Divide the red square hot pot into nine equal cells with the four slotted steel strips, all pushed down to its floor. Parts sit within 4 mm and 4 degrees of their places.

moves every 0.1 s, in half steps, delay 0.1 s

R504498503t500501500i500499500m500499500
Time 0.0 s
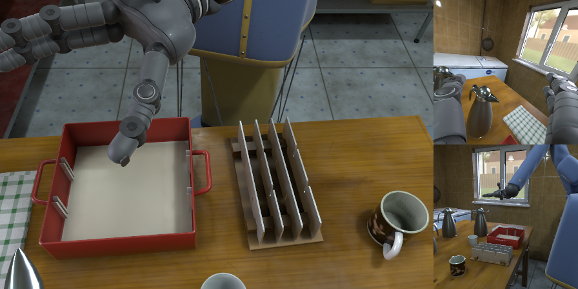C554 R460568316438507422422485561152t500408677i515590678m485590678e481473431

R506500503502500500500t500509500i500491500m500491500
R511502506504498499500t500512500i500488500m500488500
R528514513511496496500t500511500i500489500m500489500
R551530523522494492500t500509499i500490499m500490499
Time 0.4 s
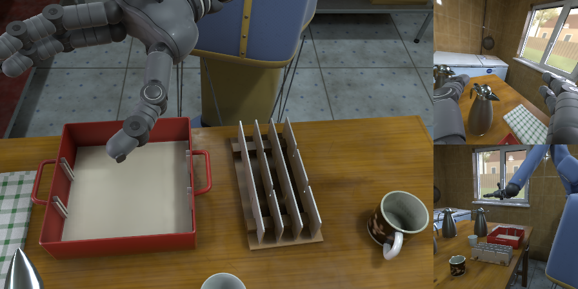C554 R462570317439511422421483559137t500420677i515578679m485578679e479472432

R570542531532490490500t500507499i500489499m500489499
R583550535537488486500t500506500i500489500m500489500e449486513
R590556539541486485500t500506500i500488500m500488500e448490507
R592558539543486486500t500507500i500488500m500488500e445496498
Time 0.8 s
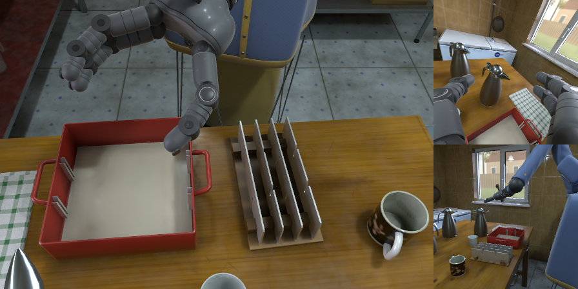C554 R479582324447535423415476547116t500428677i515566678m485566678e471469435

R593558537544486484500t500508500i500488500m500488500e446502486
R593558537544486484500t500508500i500488500m500488500e449506477
R591558537544486484500t500509500i500488500m500488500e455512467
R591558537544486484500t500509500i500488500m500488500e459518458
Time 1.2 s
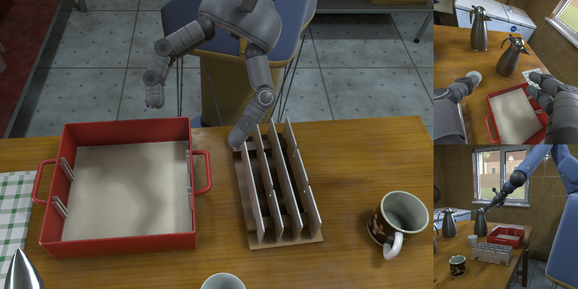C554 R498595332459563434409474531091t500437677i515551678m485551678e463471431

R591560537544486484500t500509500i500488500m500488500e465524449
R593558535544486484500t500509500i500488500m500488500e470530442
R593560535544486484500t500510500i500488500m500488500e475536435
R591562535544486484500t500511500i500488500m500488500e481542427
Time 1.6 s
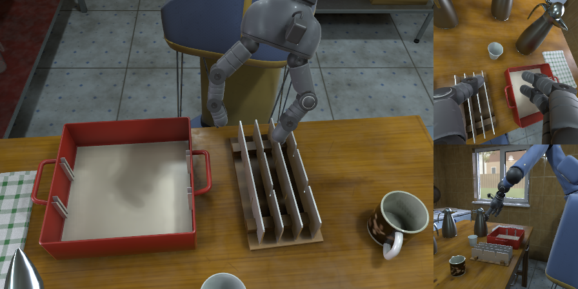C554 R517609340473584453404476514066t500448677i515537678m485537678e459476420

R591562535544486484500t500512500i500488500m500488500e486548422
R591560535544486484500t500512500i500488500m500488500e492556419
R591562535544486484500t500512500i500488500m500488500e497562416
R587564534541486485500t500512500i500495500m500495500
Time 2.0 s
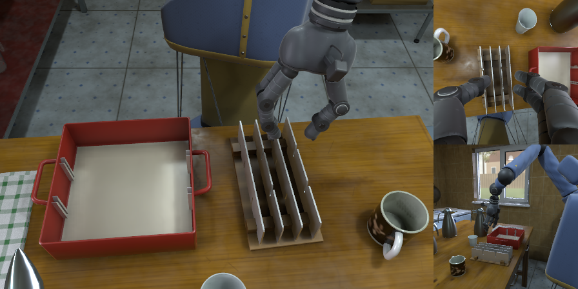C554 R536622348486597479401485498038t500463677i515523678m485523678e459486404

R574564530535488486500t500512500i500495500m500495500
R557564521526492489500t500512500i500496500m500496500
R534560512516496493500i500499500m500499500
R515552507507498497500t500506498i500493498m500493498
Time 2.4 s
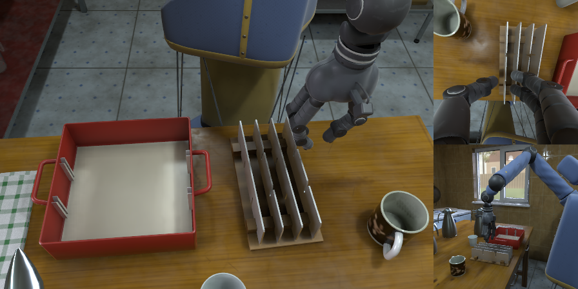C554 R548636353493600498401493489019t500476677i515518678m485518678e462499390

R505536505t500504500i500499500m500499500
R501520504t500506498i500496499m500496499
R500506502t500512496i500492497m500492497
Rt500502500i500499500m500499500
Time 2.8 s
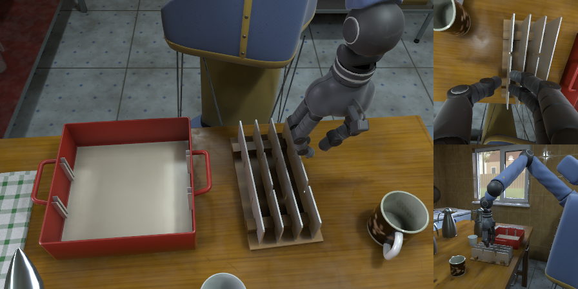C554 R549641353493600499401493489011t500482676i515515677m485515677e462502387

R502500500t500498502i500503501m500503501
hold
hold
hold
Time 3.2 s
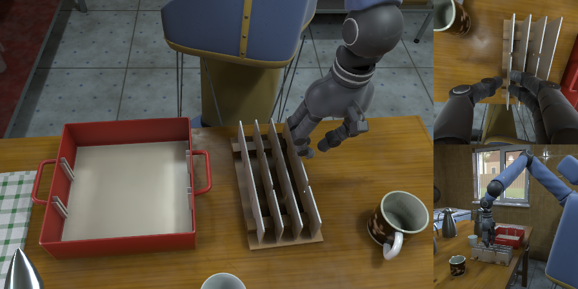C554 R549642353494600499401494489012t500482677i515516678m485516678e462502387

hold
R501496504
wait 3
R500502500
R496506499
